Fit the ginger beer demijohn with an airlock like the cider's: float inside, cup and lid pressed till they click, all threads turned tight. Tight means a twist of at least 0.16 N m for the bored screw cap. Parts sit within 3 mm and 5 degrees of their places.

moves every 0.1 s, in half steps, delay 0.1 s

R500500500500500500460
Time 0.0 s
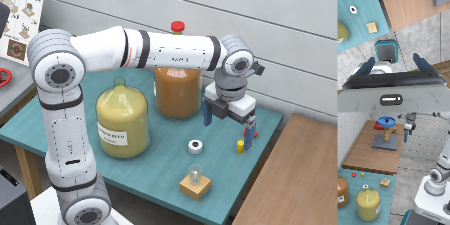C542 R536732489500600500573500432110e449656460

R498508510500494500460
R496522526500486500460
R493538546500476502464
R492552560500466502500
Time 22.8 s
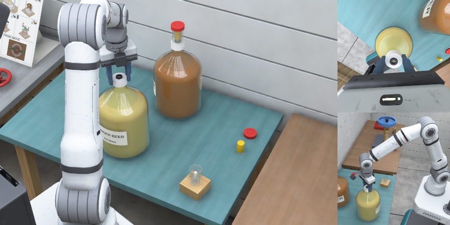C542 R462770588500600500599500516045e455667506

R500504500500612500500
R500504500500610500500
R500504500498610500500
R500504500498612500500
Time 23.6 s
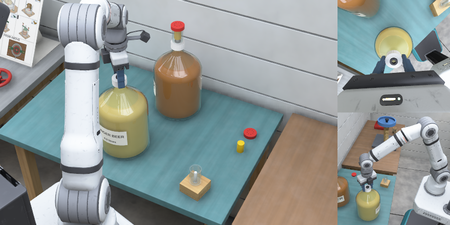C542 R462770588500600500497500400045e455667507

R500502500500610500500
R500502500500610500500
R500502500498604500500
R500500500498566500500
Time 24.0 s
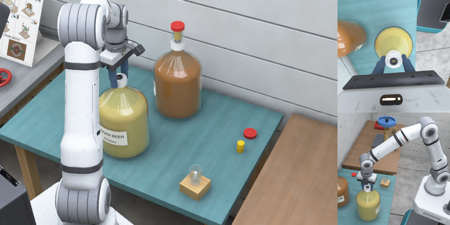C542 R462770588500600501432500426045e455667507

R500500500500526500500
hold
hold
R500500500500502500512
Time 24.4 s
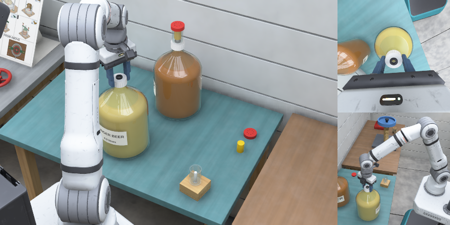C542 R462770588500600500420500440045e455667507

hold
hold
hold
hold
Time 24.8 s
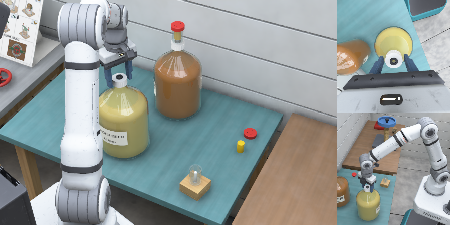C542 R462770588500600500419500441058e455667507

hold
R500476500
R505454495500498500500
R524456477500486500500
R543476457500472500500
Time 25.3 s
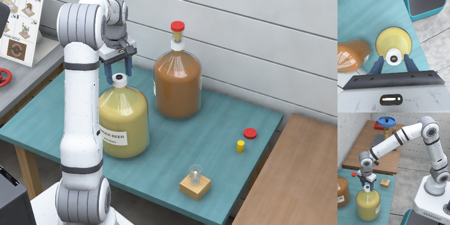C542 R463764587500600500420500439058e455665502

R558506446500466500500
R561530440500466500500
R563544443498466500500
R563546443500464500500
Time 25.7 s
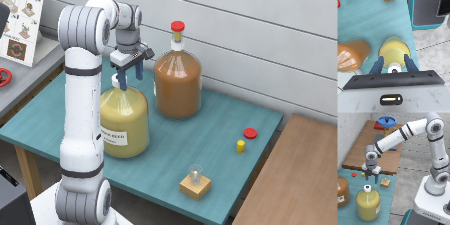C542 R475767575500600500438500422058e459662496

R560548444500464500500
R560548444500464500500
R562548445498464500500
R564546445498466500500
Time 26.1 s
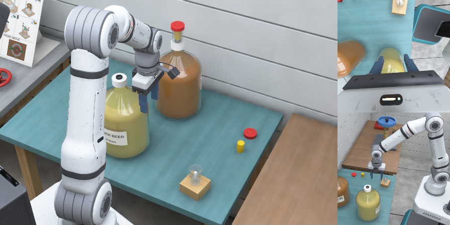C542 R489777563499600500462500408058e464662494

R564546445500466500500
R564544445500464500500
R565542443500464498500
R565542443500464498500
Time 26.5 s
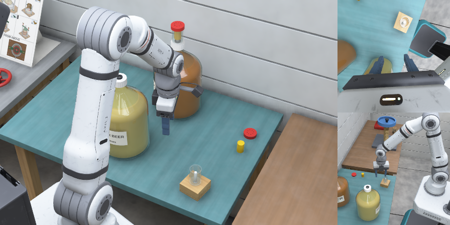C542 R503788551499600500487500401058e471664494

R562546445500464500500
R559550448500466500500
R546552460499470498500
R532548470499476498500
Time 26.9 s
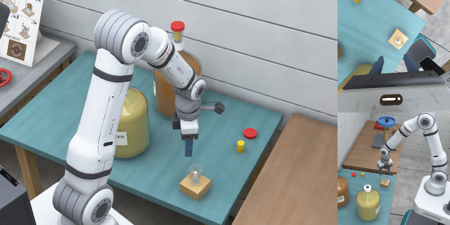C542 R517798540499600501513501401058e481667496

R516538483500486500500
R508528494
R502514499
hold
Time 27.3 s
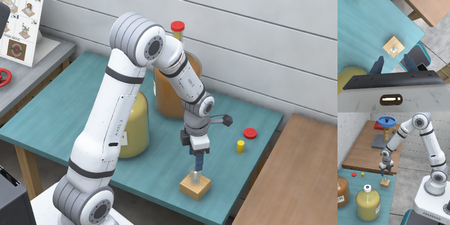C542 R520806536499600500522500402058e486670498

hold
hold
hold
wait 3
R500514500
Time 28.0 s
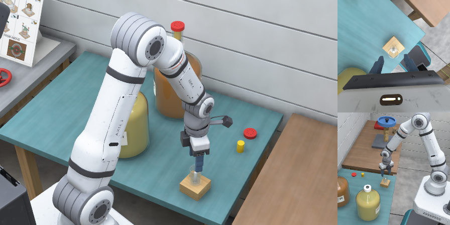C542 R520806536500600500522500402058e485670498

R500530500
R502544500
R502552500
R500552500
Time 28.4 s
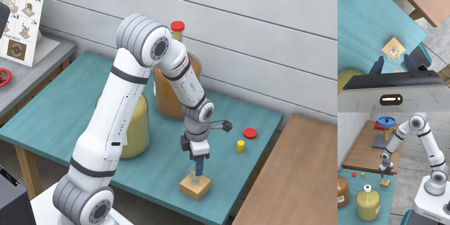C542 R521813536500600500522500402058e490675504

R500546500
R498536500
R500526500
R500516500
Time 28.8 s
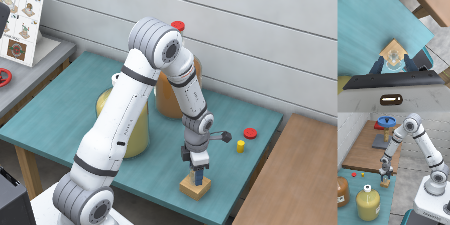C542 R520823537500600500522500402058e495680509

R500510500
hold
hold
R500500500
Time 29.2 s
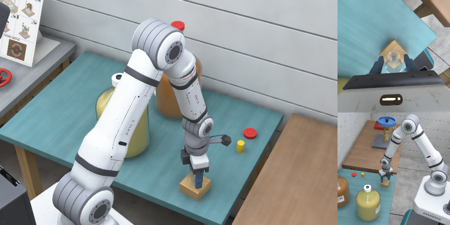C542 R521825537500600500522500402058e495681509

hold
R500500500500500500460
R500498500500500500460
R500498500500500500460
R500500500500500500460
R500500500500500500460
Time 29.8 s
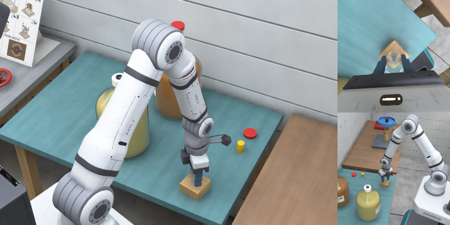C542 R521825537500600500522500402037e495681509

R498500500500500500490
R498500500500500500490
R500500500500500500490
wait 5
R500476500
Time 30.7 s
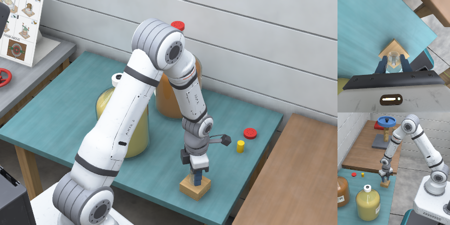C542 R521825537500600500522500402037e495681509

R498448500
R493422504500498500500
R484410515500496500500
R468410530500494500500
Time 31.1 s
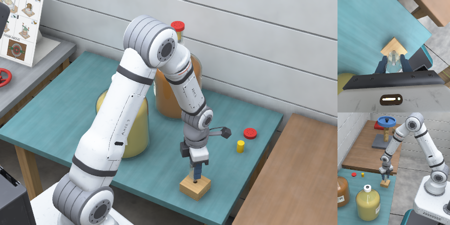C542 R519812538500600500523500403037e486671501

R456418539500492500500
R448424545500492500500
R446426547500494502500
R445424549500494502500
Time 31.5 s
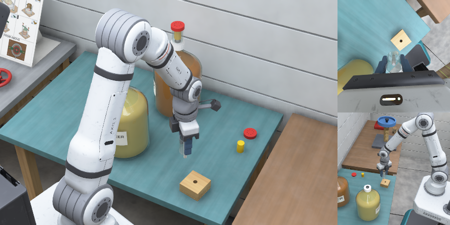C542 R508792548500600500528500404037e473664495

R448424547500492500500
R450422546500492500500
R451420542500494502500
R453420542500494502500
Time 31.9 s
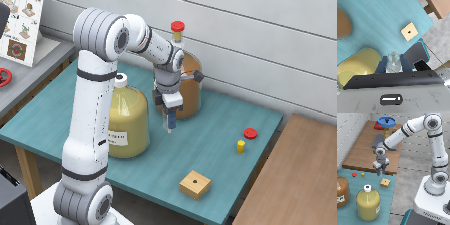C542 R498777556500600500533500406037e464661490

R453420544500492500500
R448424547500492500500
R443430550500492500500
R438440555502494500500
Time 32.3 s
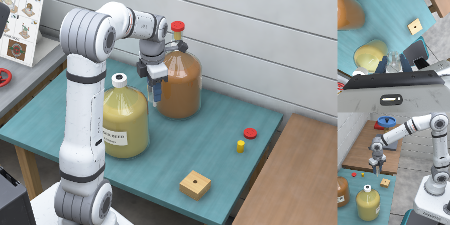C542 R487760566500600500538499408037e459660488

R434448561501494502500
R430460564500492502500
R430472564500492500500
R437488557500494500500
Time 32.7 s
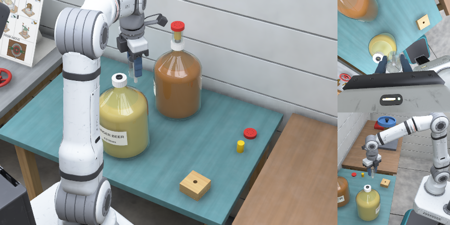C542 R472749580500600500543500410037e456661494

R448506545500496500500
R468518530
R487520513
R498512501
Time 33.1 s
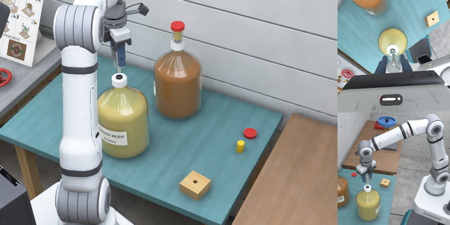C542 R462751588501600499546499411037e454664500

R500504500
hold
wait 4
R500504498
R500510498
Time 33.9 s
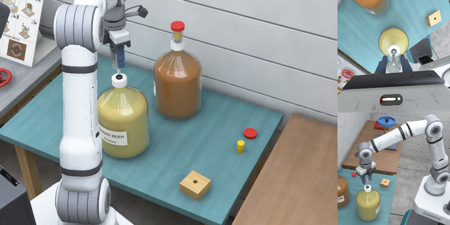C542 R462752588500600500546500411037e454664500

R500512500
R500512500
R498514500
R498516500
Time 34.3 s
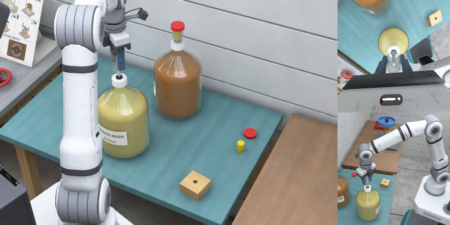C542 R462755588500600500546500411037e454664501

R500512500
hold
hold
hold
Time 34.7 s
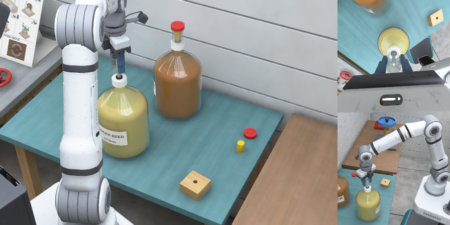C542 R462757588500600500546500411037e454664502

R500508500
R500518500
R500522500
R500518500
R500516498
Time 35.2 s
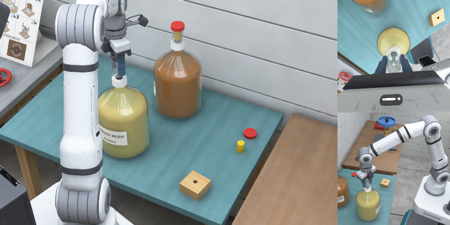C542 R462760588500600500546499411037e454665503

R500516498
R500520500
R500526500
R500528500
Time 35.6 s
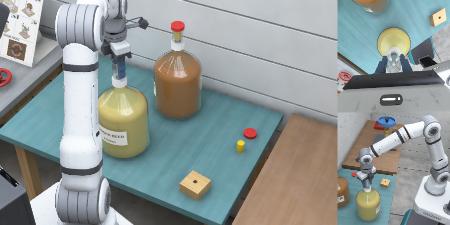C542 R462761588500600501546500411037e454665504

R500528500
hold
hold
R500518500
R500508500
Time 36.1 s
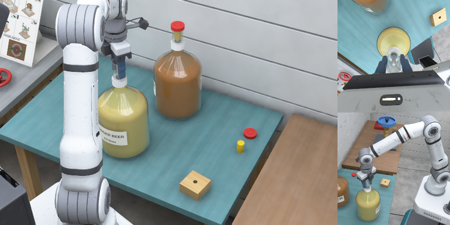C542 R462761588500600500546500411037e454665504

R500500500500500500500
R500496500
hold
R500494500
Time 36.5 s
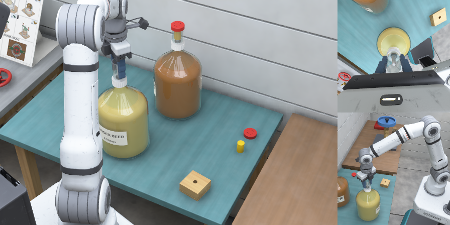C542 R462761588500600500546500411037e454665503

hold
hold
R500494500500500500519
hold
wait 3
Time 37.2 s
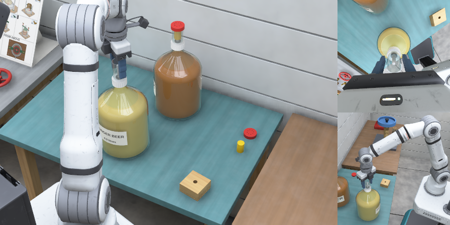C542 R462760588500600500546500411056e454665503

hold
hold
hold
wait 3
R500476500500500500488
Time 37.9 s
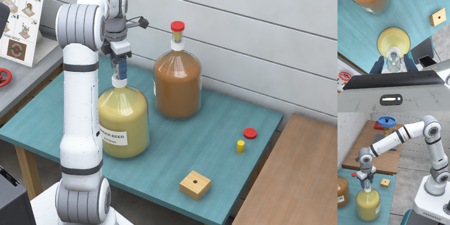C542 R462761588500600500546500411056e454665503

R502450500
R512428501
R530424505
R562452508
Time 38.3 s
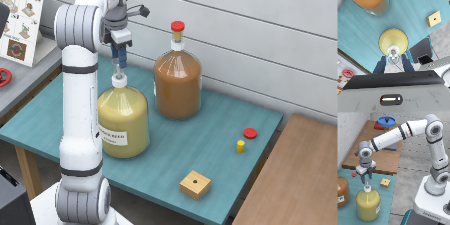C542 R465747589500600500546500411044e455663499

R588492510
R601520509
R601532507
R596540504
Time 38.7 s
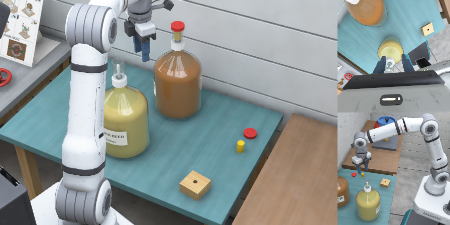C542 R486749591499600500546500411044e462666504

R592548501
R587556496
R582562491
R577568487
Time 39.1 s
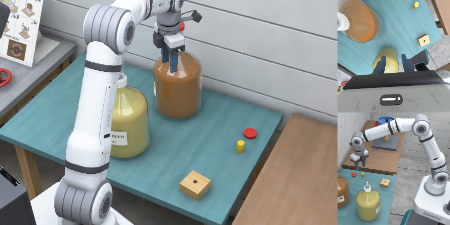C542 R505761590499600500546500411044e471671509

R573570486
R570572482
R569574479
R568576481
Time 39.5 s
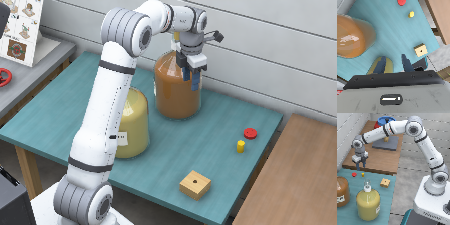C542 R521777586500600500546500411044e480676514

R568574481
R572572482
R574568482
R575568485
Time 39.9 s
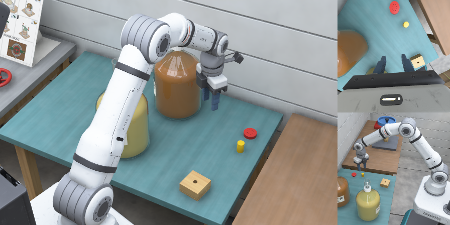C542 R537793582500600500546500411044e491685518

R577568487
R577568487
R573568488
R558566491
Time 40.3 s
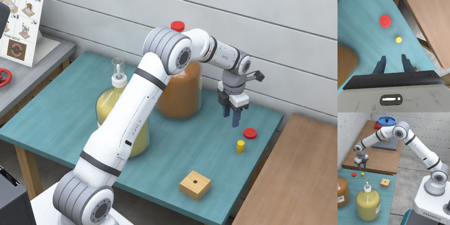C542 R553808580500600500546500411044e503696522

R541560493
R523544497
R511528498
R502514499
